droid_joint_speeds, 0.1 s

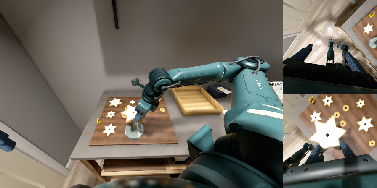R joints 109 69 -104 139 -96 72 41, 360 -203 176, 30 17 -94, 50 -86 0, 63. L joints -29 132 48 120 127 -81 54, 356 217 290, 0 0 -100, 0 -100 0, 110. Torso joints 431. Base. Head -32 36. Camera 103 -47 514, 68 -43 -59, -54 -84 0

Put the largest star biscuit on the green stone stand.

[-0.07, -0.05, -0.03, 0.00, -0.11, -0.05, 0.07, 0.45, 0.00, 0.00, 0.00, 0.00, 0.00, 0.00, 0.00, 0.00, 0.000, 0.000, 0.000, 0.00, 0.00, 0.00]
